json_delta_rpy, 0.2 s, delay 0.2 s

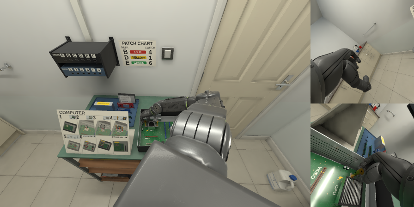R 396 -462 79, 0 2 -100, 97 25 1, 11, tips 12 28 105, 20 53 106, 5 51 105, -8 34 55, -18 33 50. L 531 300 378, 41 8 -91, -90 15 -40, 28, tips 13 -11 91, 13 -67 92, 5 -36 62, -8 -34 55, -18 -33 50. Base. Head -60 46. Camera 93 -71 773, 35 -61 -72, -87 -50 0

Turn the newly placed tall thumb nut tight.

{"right": {"position": {"x": -0.7, "y": -2.4, "z": 0.5}, "rotation": {"roll": -0.2, "pitch": 0.1, "yaw": -19.1}, "grip": 0.00, "thumb": {"thumb_x": 0.9, "thumb_y": 1.0, "thumb_z": 0.1}, "ring": {"ring_x": 0.1, "ring_y": 0.1, "ring_z": -1.4}, "little": {"little_x": -0.1, "little_y": 0.0, "little_z": -1.0}}, "left": {"position": {"x": -0.4, "y": -0.8, "z": 0.4}}}
